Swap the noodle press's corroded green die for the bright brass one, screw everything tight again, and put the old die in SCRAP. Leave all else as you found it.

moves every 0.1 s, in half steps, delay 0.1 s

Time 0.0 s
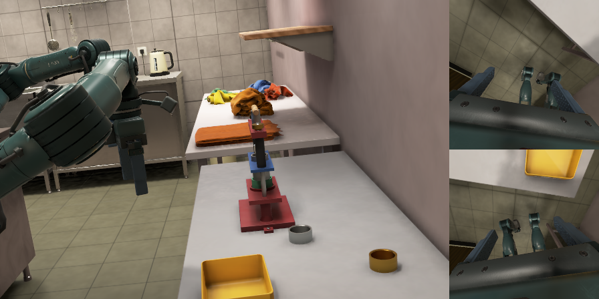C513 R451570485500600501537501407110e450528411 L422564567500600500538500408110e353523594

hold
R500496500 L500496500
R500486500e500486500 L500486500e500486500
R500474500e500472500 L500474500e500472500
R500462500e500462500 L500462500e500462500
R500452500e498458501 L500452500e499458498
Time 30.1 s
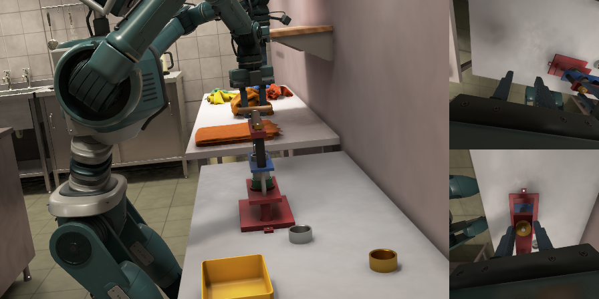C513 R513563600500600500598500521036e485472541 L525539657500600500503500400042e465494700

R500500500500498500464
hold
hold
hold
R502500499500476500500
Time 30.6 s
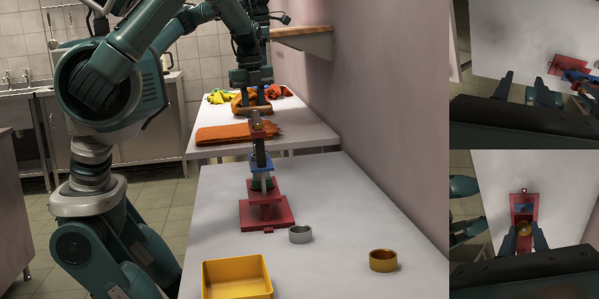C513 R513563600499600500598501522027e485472541 L525539657500600500503500400042e465494700

R502500499500432500500
R502500499500400500500
R500500500500390500500
R500498500500390500500
R500498500501390502500
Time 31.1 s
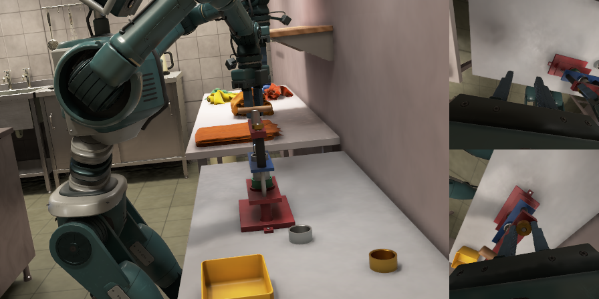C513 R514563600500600500548500588027e492479535 L525539657500600500503500400042e465494700

R500498500501390502500
R499498498501390502500e520526482
R499498498501388502500
R499496498499388502500
R499496498499390502500
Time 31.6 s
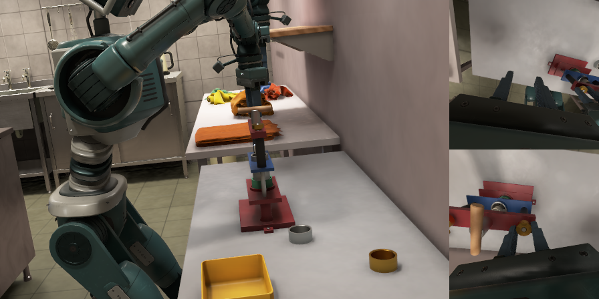C513 R514563600501600500458500591027e497485531 L525539657500600500503500400042e465494700

R499496496500390500500
R499496496500390500500
R499496496498390501500e510522493
R501494496498390501500
R501494496498390501500
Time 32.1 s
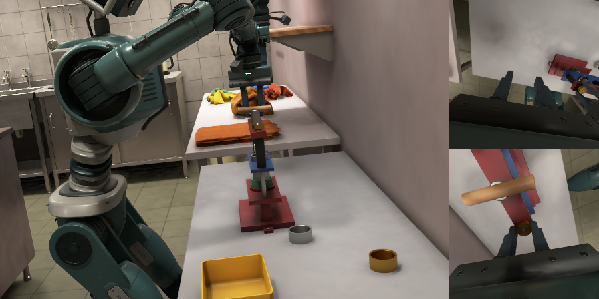C513 R513563601500600501400500500027e502494527 L525539657500600500503500400042e465494700

R501494496498390501500
R503494495498390501500
R503492495498390501500e506514498
R503492497498390501500e504510499
R503492497498390499500
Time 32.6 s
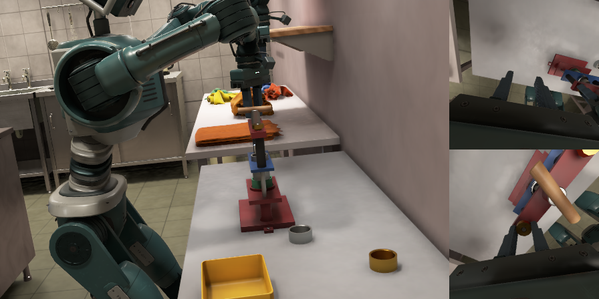C513 R513563600500600501449501414027e504500526 L525538657500600500503500400042e465494700

R503492497498390499500
R504492499498390501500
R504490499498390499500
R504490499498390499500
R504490501498388499500
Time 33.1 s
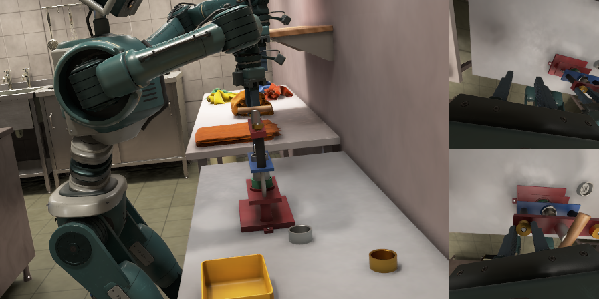C513 R513563600500600501548501412027e506506525 L525539657500600500503500400042e465494700

R504490501499388498500e501502502
R504490501499390498500
R502490501499414498500
R503490503499458498500
hold
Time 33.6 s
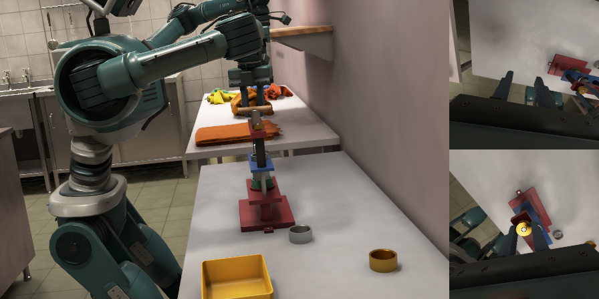C513 R513563600500600500597500474027e507509525 L525539657500600500503500400042e465494700

hold
R503490503499502498510
R503490503499502498508
hold
R498498501500500500500
